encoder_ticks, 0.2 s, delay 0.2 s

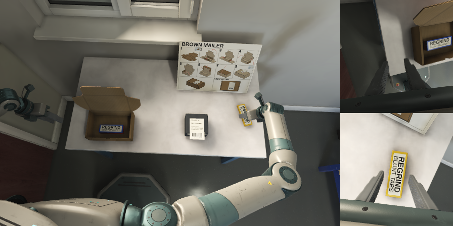R joints 47 69 -68 63 94 -52 -29, 583 -681 843, 27 9 -96, 29 -96 -1, 64. L joints 46 64 -56 122 79 -82 51, 470 305 962, 0 -24 -97, 0 -97 24, 40. Torso joints 828. Base. Camera 177 -262 1969, 33 1 -94, 4 -100 0
2580,2833,1276,2765,3120,1453,1715,64,2566,2776,1406,3434,2948,1115,2634,40,828,0,0,2048

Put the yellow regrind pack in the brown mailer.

2569,2801,1278,2724,3115,1469,1698,64,2565,2776,1406,3436,2948,1115,2634,40,828,0,0,2048
